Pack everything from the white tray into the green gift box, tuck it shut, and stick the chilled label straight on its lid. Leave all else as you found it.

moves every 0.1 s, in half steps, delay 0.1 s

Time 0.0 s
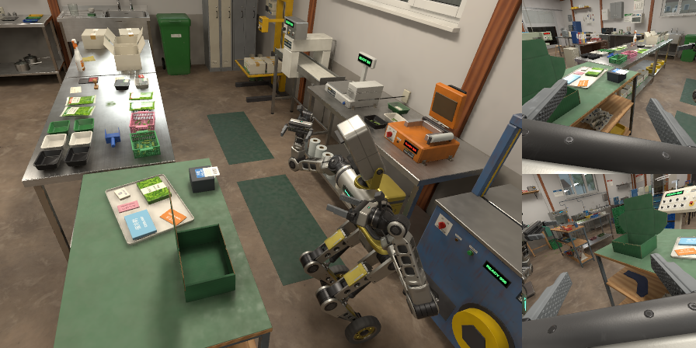C535 R548686590464507407407500536110e565754640 L573680469419507558558525578110e646736409

hold
R500496500 L500496500
R500486500e500486500 L500486500e500486500
R500472500e501472498 L500470500e500472500
R500458500e500458500 L500458500e500458500
R500450500e501448504 L500450500e503446499
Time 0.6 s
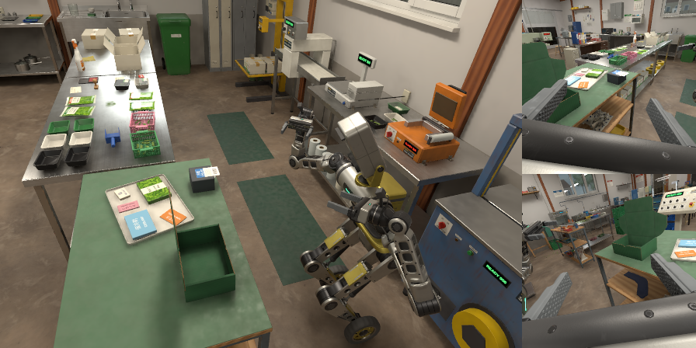C535 R548680590464507407407500536110e565748640 L573674469419507558557525578110e647730409

R500446500e500446506 L500446500e505444497
R500452500e499452502 L500452500e503452499
R500458500e500458500 L500460500e500460500
R500460500e501462498 L500462500e500462500
R500458500e500458500 L500458500e500458500
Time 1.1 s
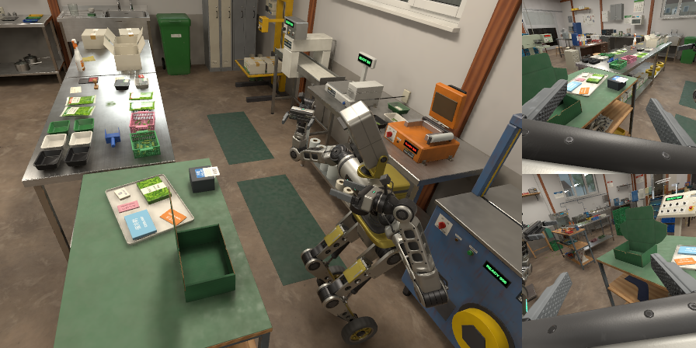C535 R548667590464507407407500536110e565735641 L573661469419507558557525578110e647717409

R500460500e500460500 L500458500e498460499
R500460500e500460500 L500460500e500460500
R500460500e500460500 L500460500e500460500
R500462500e501462498 L500462500e500462500
R500468500e500468494 L500466500e496470501
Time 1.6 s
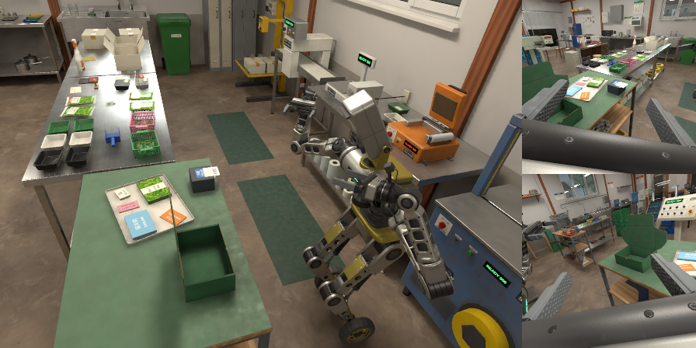C535 R548656590464507407407500536110e565724641 L573650469419507558557525578110e647706409

R500478500e499478491 L500478500e493482502
R500490500 L500490500e493494502
hold
hold
hold
hold
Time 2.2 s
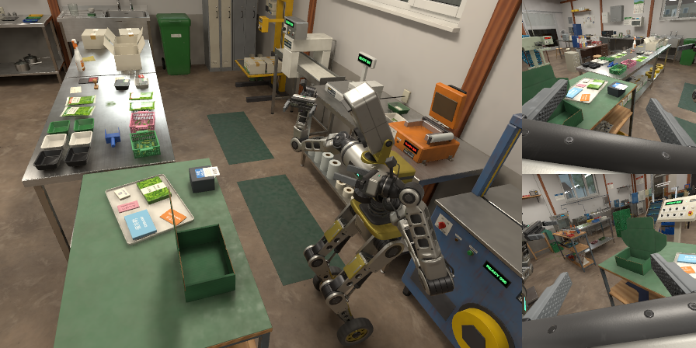C535 R548653590464507407407500536110e565722640 L573648469419507558558525578110e646704409

R494512492504502493462 L496506488506502494462
R487526483509504486500 L492518474513506485500
R478544470517506474500 L484534461520512473500
R471560461523510463500 L478550459523520461500
R469566460527514458500 L474564470521528454500
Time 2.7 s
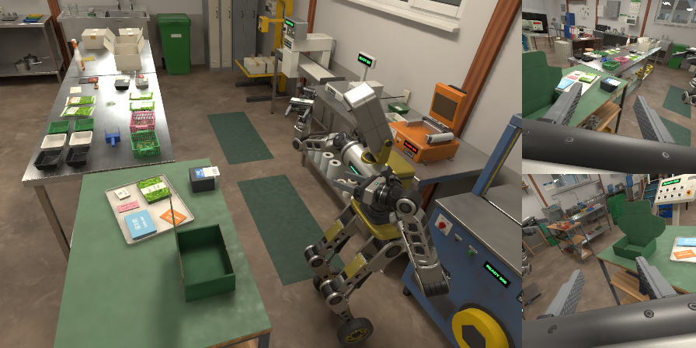C535 R544662584462524411410512541072e568720643 L570654462426513566567503574072e644709410

R470564463527516456500 L473568487518530453500
R478550472522514465500 L478560501507524460500
R484536480517512474500 L484546510499516470500
R487530483513512479500 L489540513496512475500e520438492
R487528483513512479500 L488538511496510475500e521434492
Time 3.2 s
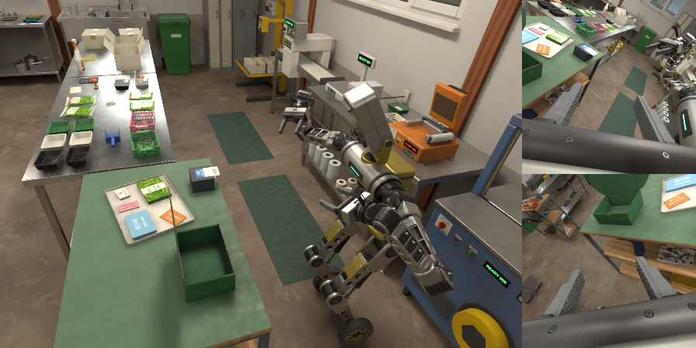C535 R538675576463552423422528556072e574709652 L565669462448530580577474559072e647700409

R487532483516512478500 L490540505492500474500e506456496
R485534482518516477500e508438515 L489540501486490472500e487484496
R483536482518518477500e478460495 L489544503482486471500e472500497
R478544476521522473500e437486467 L486546497480476472500
R475556468525526468500e416494447 L486550491474462470500
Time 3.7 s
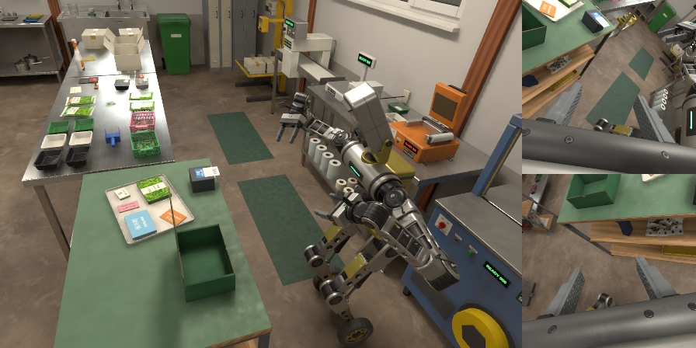C535 R534685571467572439439533572072e570697652 L562681463452552571562464569072e644695408

R474562464530530468500e411494432 L485550487474452470500
R474562464531530470500e423490434 L485546489477448473500
R477552469524526478500e447488451 L483548494482448471500
R482538477515518486500e472482472 L480548502488452466500e425510505
R489522488509510492500e487486487 L477544513491456463500e403504512
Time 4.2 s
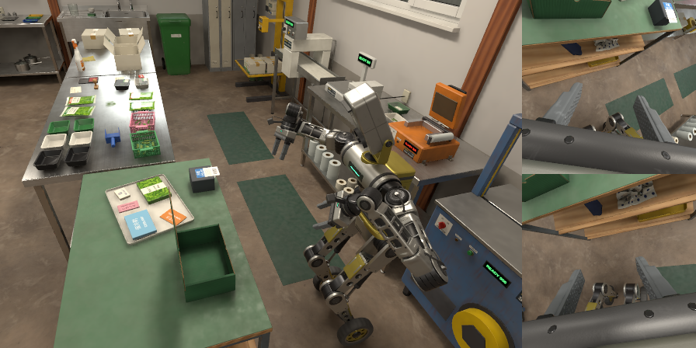C535 R528699562474590465465525590072e553694638 L557694461447577535515468593072e632696408

L475536523492462461500
L480526523490470467500
L488516517490478478500e437482519
L496508507493488489500
hold
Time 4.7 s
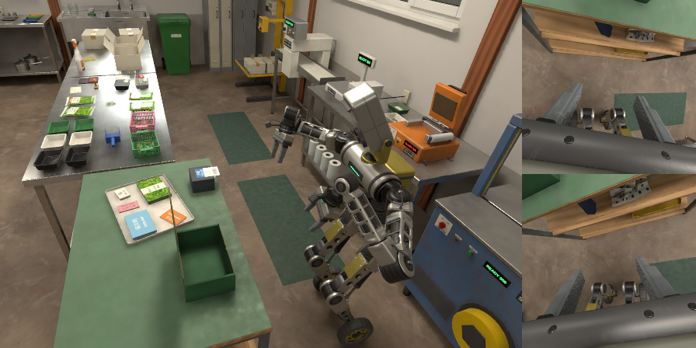C535 R527700562474591467467524591072e553693637 L553700465461591517484476596072e612694412

hold
L500500500500500500500
B501500502
B503500507
B507500515
B510500522
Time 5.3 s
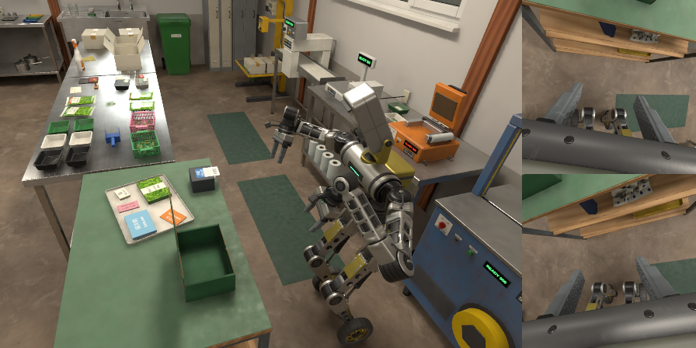C535 R526700559475591466465524591072e549693635 L553700463461591515482476595072e613694411

B514500529
R501500498 B516501535
B519501541
L501500498 B522501547
B525501553
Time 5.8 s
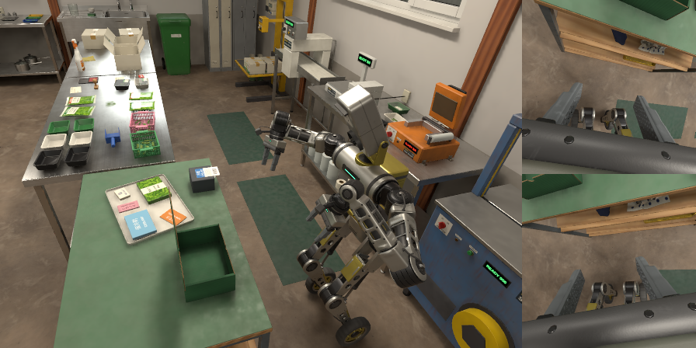C535 R515700541480591463453524585072e528693619 L556700449459591510469476592072e622694406

B527501559
R499500497 B529502564
B532502568
L501502498 B534502572
B535502576
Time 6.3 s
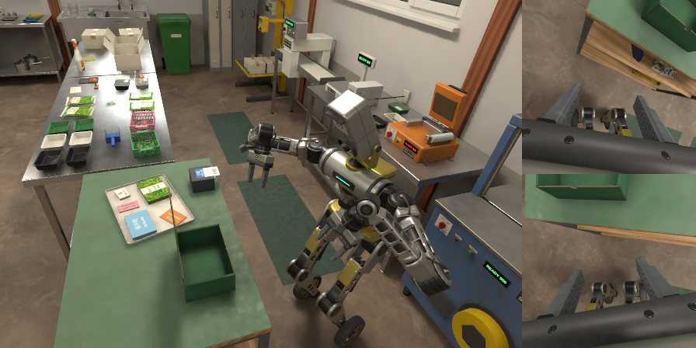C535 R503700505489591459434524571072e497693584 L565700426458591500448476582072e640694401

B536503579
R503500499 B537503581
B538503583
B539503584
B540503585
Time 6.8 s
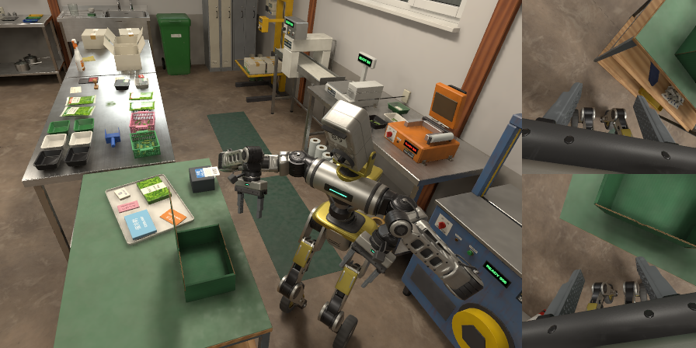C535 R501700459502591458415524548072e471693532 L584700402460591487426476562072e663694401

B540503586
B539503585
L502500501 B539503584
B538503583
B537503581
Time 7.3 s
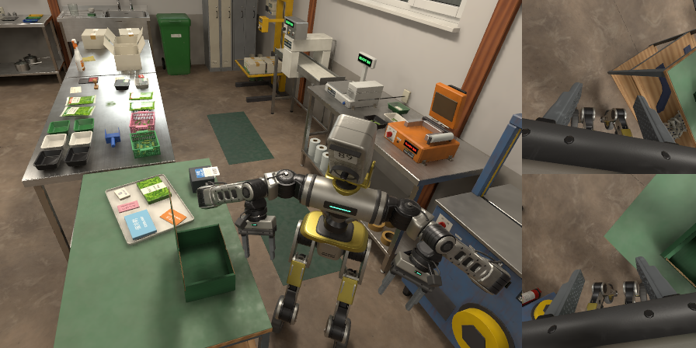C535 R513700412515591461405524519072e462693472 L610700384466591475410476536072e685694407

B536503578
B535502574
B533502571
B531502567
B528502562
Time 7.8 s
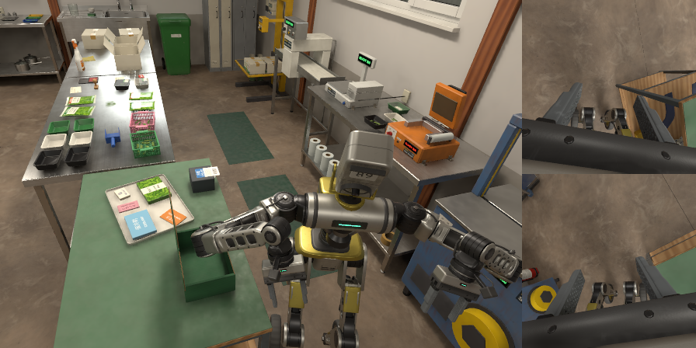C535 R536700376525591467403524492072e470693420 L636700376474591467403476510072e703694419

L500500500 B526502557
B524501552
B521501546
R497500501 L498500499 B518500539
B515500533
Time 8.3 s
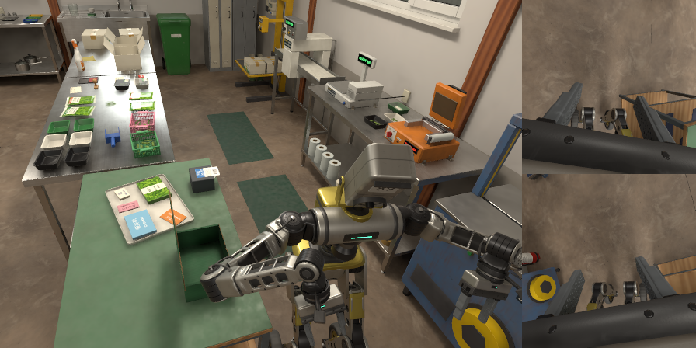C535 R556700356531591472406524474072e483693388 L655700374480591463403476492072e712694429

B512500527
B509500520
L500498500 B506500513
R497500501 L498498499
B498500501
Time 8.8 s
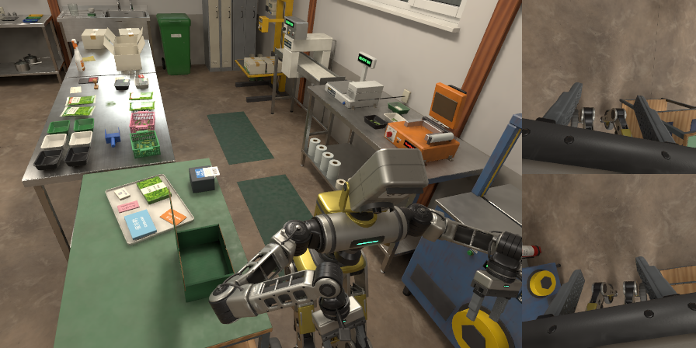C535 R564700350533591474408524468072e489693377 L661700374483591461404476486072e715694432

B492500499
B485500499
B478500498
B471500497
B465500497
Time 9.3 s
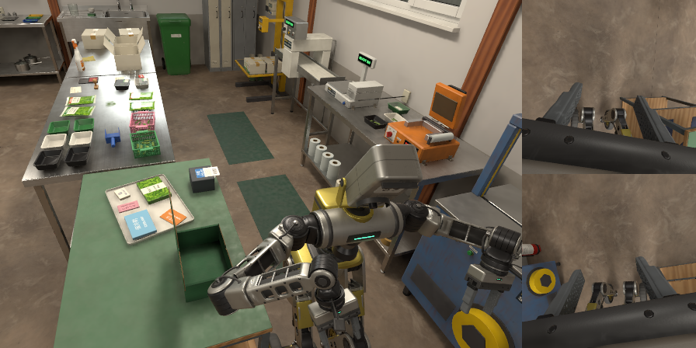C535 R561700359533591474408524469072e486693386 L658700383483591462404476486072e712694440

B459500497
R500498500 B453501496
B448501496
B443500495
B439500495
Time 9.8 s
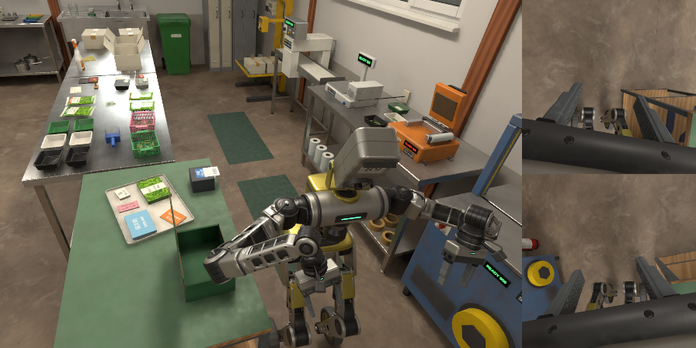C535 R554700385532591473408524470072e479693413 L651700407482591462404476488072e706694464

B435500495
B433500495
B430500494
B428501494
B427501494
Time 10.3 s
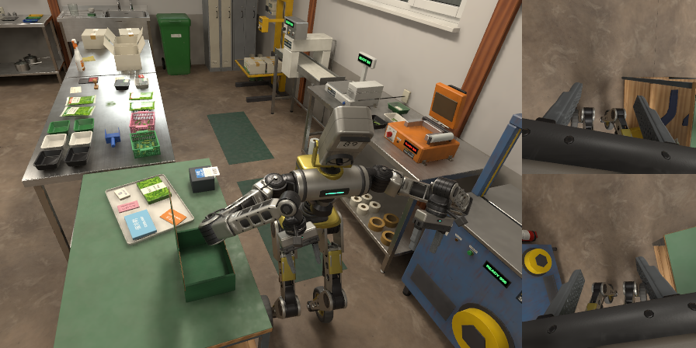C535 R543700421532591472407524472072e470693451 L642700441481591462404476490072e698694497

B427501494
B427500494
B427500494
B429500494
B431501494
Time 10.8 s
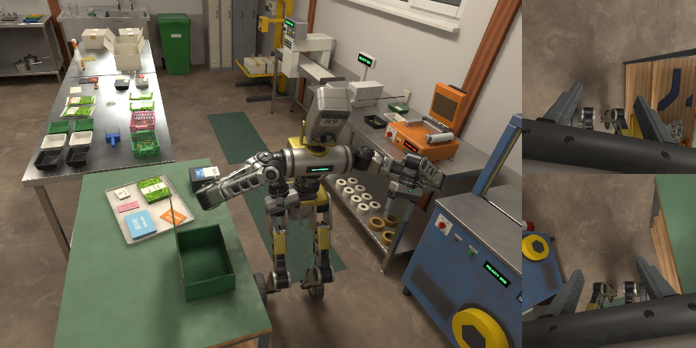C535 R534700461531591472406524474072e461693492 L632700478481591462403476492072e690694533

B434501494
B438500495
B442500495
B446500495
B451500496
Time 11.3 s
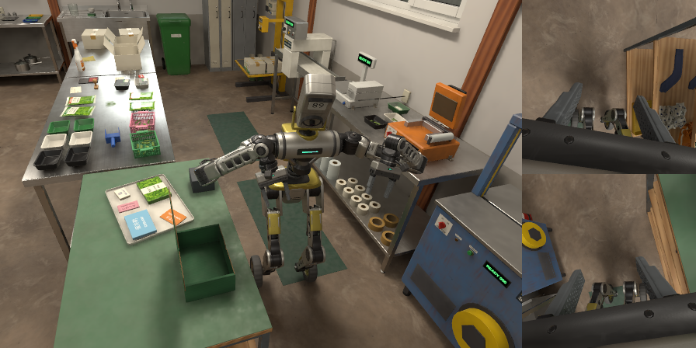C535 R526700494530591471406524476072e454693526 L625700509480591463403476494072e683694563

B457500497
B463500497
B469500497
B475500498
B481500498
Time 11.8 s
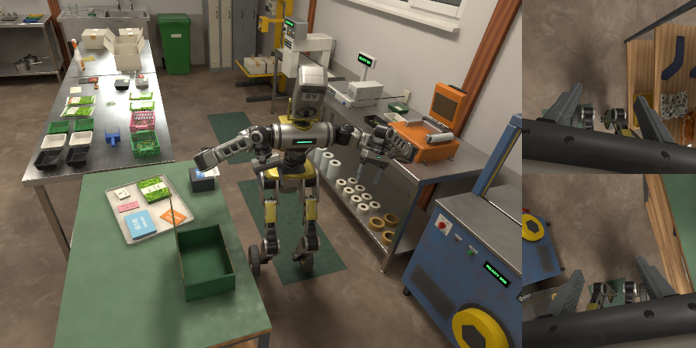C535 R522700513530591471406524477072e450693546 L621700528480591463403476495072e680694580

B488500499
hold
B503500494
B510500484
B516500472
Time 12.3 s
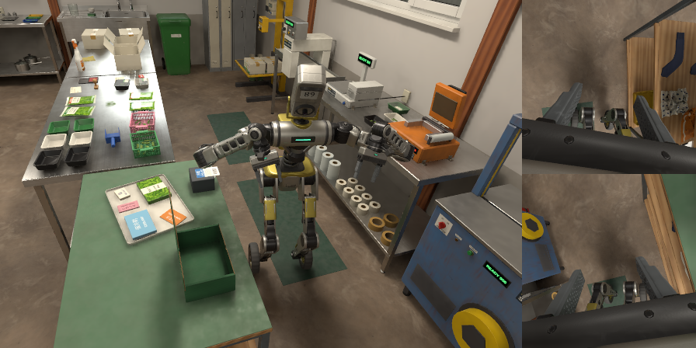C535 R520700515529591470405524479072e448693550 L619700528479591463403476497072e679694579

R498502499 B521500461
L499502497 B526499450
R498500499 B531498441
R498500499 L496500499 B535498434
B539497429
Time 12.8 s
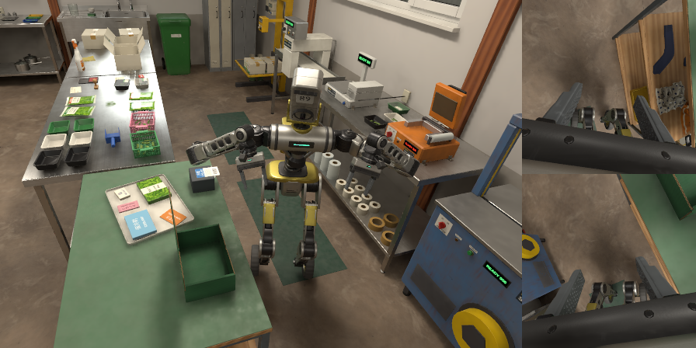C535 R500700509523591465403524498072e437693558 L600700502472591468404476515072e669694541

B541497424
B542497421
L498500499 B542497421
R499500502 B542497423
B541497425
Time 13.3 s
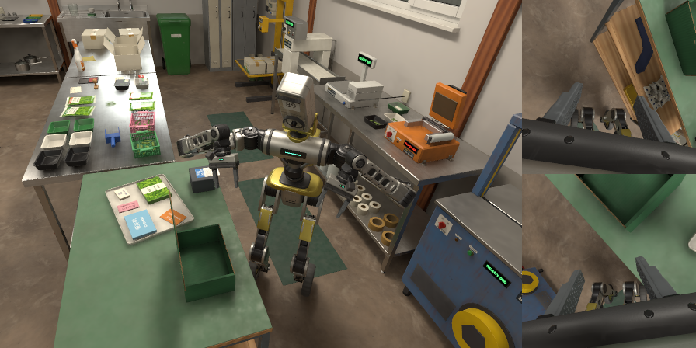C535 R471700508512591460406524526072e424693572 L564700472464591478413476542072e641694490

B538497430
B534498436
B530499444
B525499453
R501500498 L502500501 B519499464
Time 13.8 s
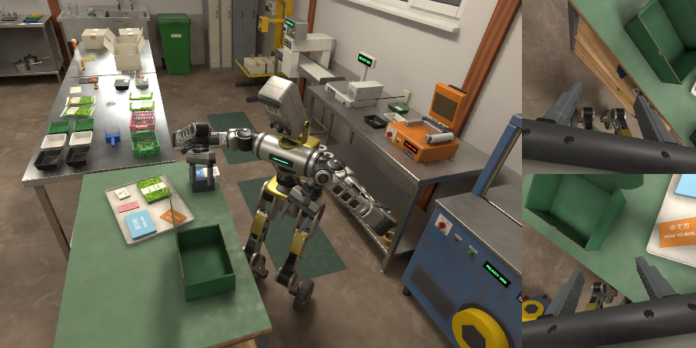C535 R448700512503591458415524546072e417693586 L531700457460591487424476561072e610694456

B513499475
L504498501 B507500487
R503498499 L504500499
hold
hold
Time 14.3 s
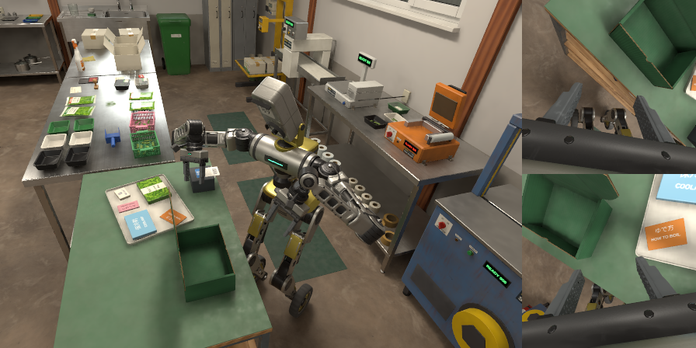C535 R443700514501591458417524550072e416693588 L524700455459591488427476564072e603694450

hold
hold
hold
R487508500499496502538 L521518488500496500500
R469520498501488503500 L542538476500490500500
R447532495503478505500 L560554465500484500500
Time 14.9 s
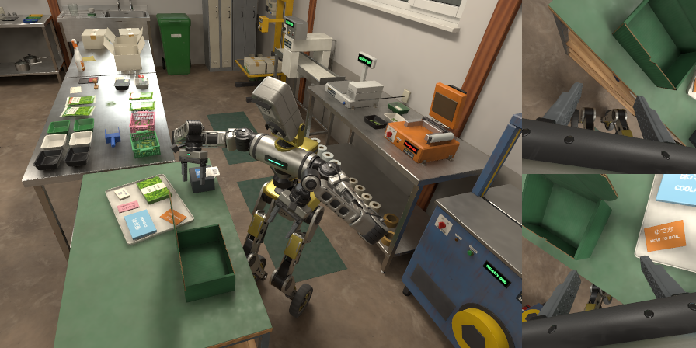C535 R440702514502591458415523547110e416694590 L529704452460591487425476562072e610695453

R428544495503468509500 L566560459500480500500
R415554495503460511500 L561556461500482500500
R411558496504456512500 L550546470500486500500
R409558495504452512500 L529526482
R409556495502450513500
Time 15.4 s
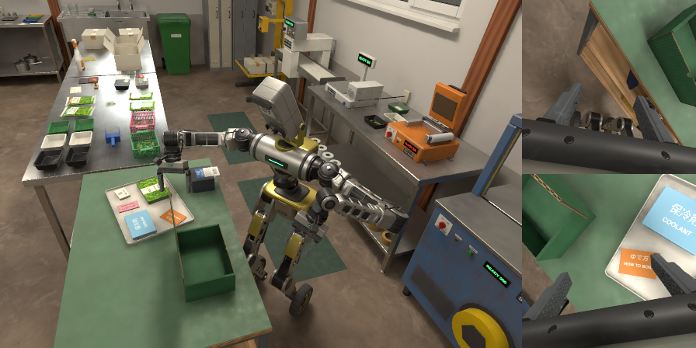C535 R418716512508593463402514513110e417699595 L542717444462591482418476551072e629694466

R409556495500448513500
R410556493500448513500
R411558494499450510500
R411556494499452510500
R413552494499456510500 L500500500
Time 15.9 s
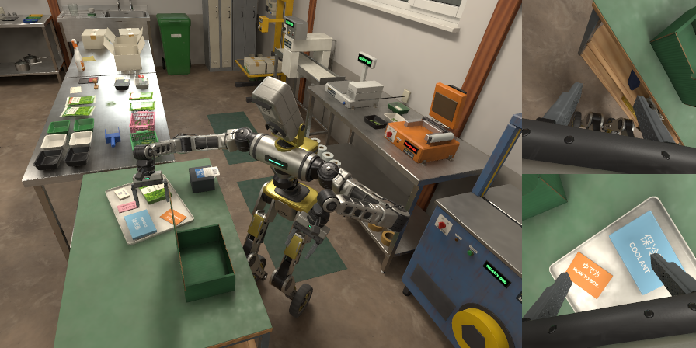C535 R394731511515594468405505468110e417703589 L542717444462591482418476551072e629694466

R420548493497462508500
R439536494498472506500
R461524496499484504500
R482510496499492504500
R494502498
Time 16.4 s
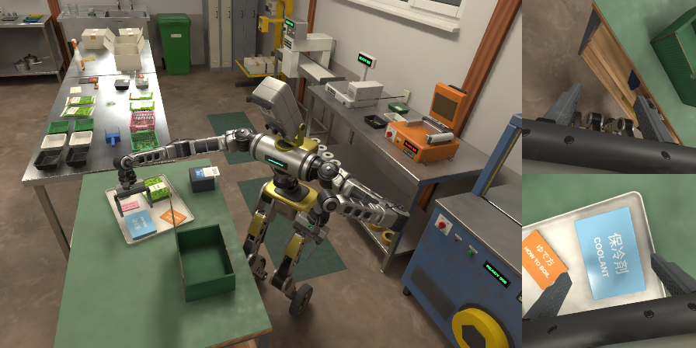C535 R380740509519594471415501448110e417703578 L543717444462591482418476551072e629694466

hold
hold
R506524489
R510548482
R513560479
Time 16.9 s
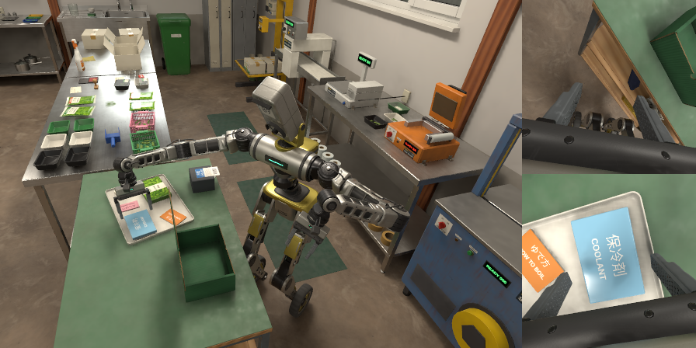C535 R381745508518594471415500448110e418705578 L543717444462591482418476551072e629694466

R510554482
R506540487
R505526491
hold
R501504498500500500486
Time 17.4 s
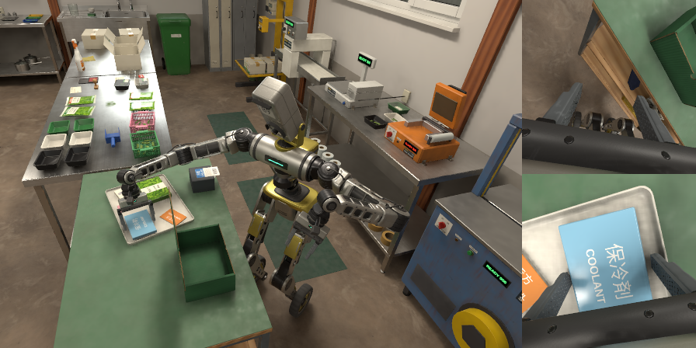C535 R383754504518594471415500448110e419708576 L543717444462591482418476551072e629694466

R500500500
hold
hold
R499496502
R499484502
R504468501
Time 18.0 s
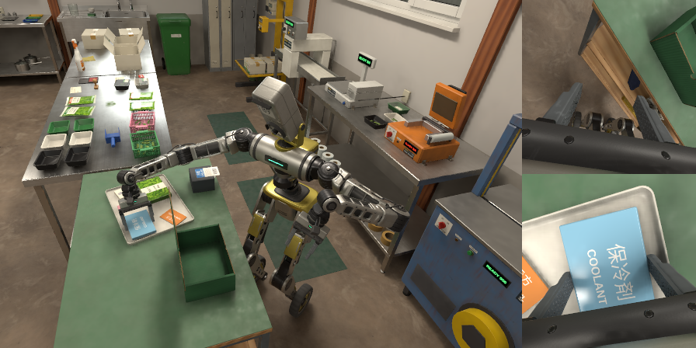C535 R383754505518594471415500448100e419708576 L542717444462591482418476551072e629694466

R522450505499502502500
R542438512
R568444523500504500500
R593456531501504498500
R608462536501504498500
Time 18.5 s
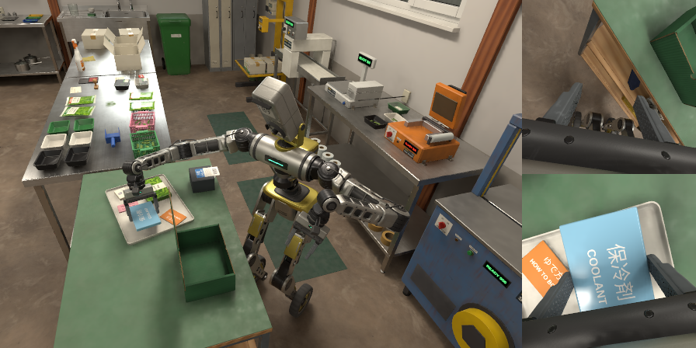C535 R394741508516594470414499450100e418706589 L542717444462591482418476551072e629694466

R613462535501504498500
R613464535501506498500
R613464535501506498500
R610464530501506498500
R602466517501506498500
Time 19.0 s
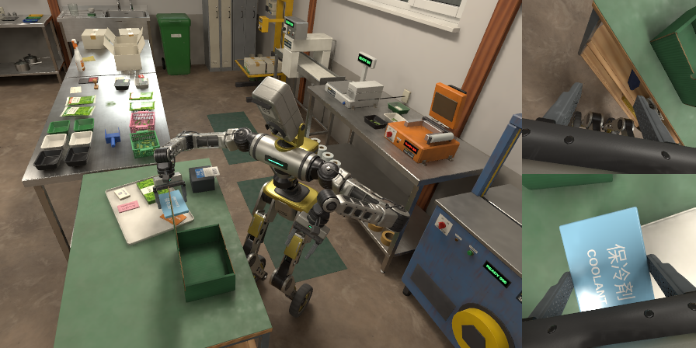C535 R424731518515594470411499454100e419702603 L542717444462591482418476551072e629694466

R587474487501506498500
R571482450499504497500
R553492416499504497500
R538496397500506500500
R534498385500506500500
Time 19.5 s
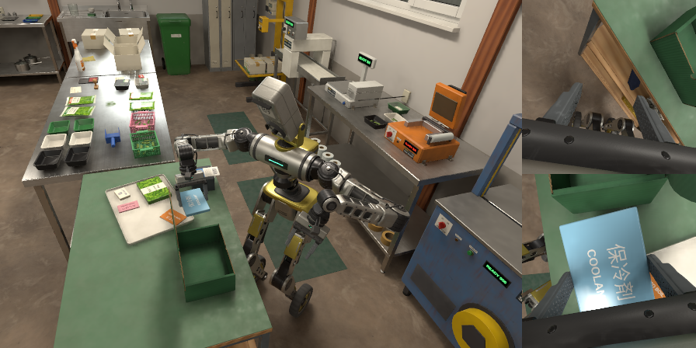C535 R443727507514594469409500459100e418706583 L542717444462591482418476551072e629694466

R533498380498506499500
R533500380498508499500
R533498380
R531498380497506501500
R531498380497506501500
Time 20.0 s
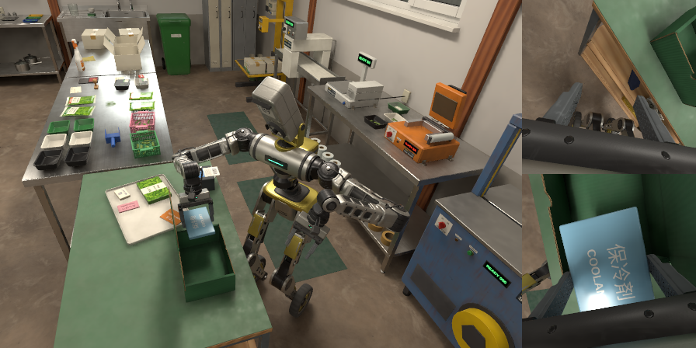C535 R453727476513594469407501464100e426705552 L542717444462591482418476551072e629694466

R532498384497506501500
R529498394
R520500420498504499500
R511500447
R504498474
